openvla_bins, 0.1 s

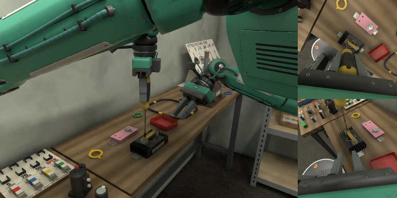R 105 52 742, -65 74 -16, -53 -29 80, 24. L -13 -10 651, -1 94 35, 17 -34 92, 31. Camera 414, 0 -94 -35

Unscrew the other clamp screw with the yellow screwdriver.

128 128 128 128 128 128 55 128 126 127 128 151 137 0
